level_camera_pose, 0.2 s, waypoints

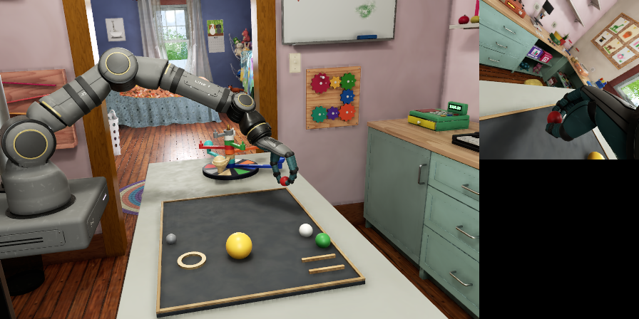R 98 324 871, 10 99 -10, 70 -14 -70, 19, tips 13 24 104, 18 55 105, 4 55 105. Base. Camera 421, -1 29 96, 100 5 0
R524581468510599490570486430019t500500500i500500500m500500500 B500500500

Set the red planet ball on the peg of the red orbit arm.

R513575486511599491577486438004t502516495i499488496m500494498
